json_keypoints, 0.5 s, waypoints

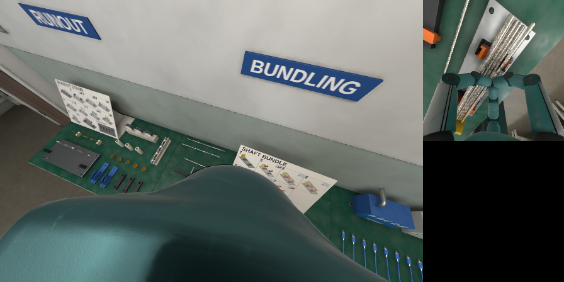R 15 -360 833, 0 0 -100, -100 8 0, 3, tips 0 -13 136, 7 4 137, -7 4 137. Base. Camera 92 17 1639, 46 13 -88, 27 -96 0
{"arm": {"points": [15.5, -359.4, 953.4, 26.6, -360.5, 833.3, 3.2, -358.6, 833.4], "thumb": [0.0, -12.9, 136.3], "index": [7.4, 4.3, 136.6], "middle": [-7.5, 4.3, 137.0]}, "base": [0.0, 0.0, 0.000]}

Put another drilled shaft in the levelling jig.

{"arm": {"points": [16.6, -352.0, 948.9, 25.9, -353.0, 828.9, 6.0, -351.4, 829.0], "thumb": [0.0, -9.4, 134.7], "index": [3.3, 2.2, 133.2], "middle": [-3.4, 2.3, 133.3]}}
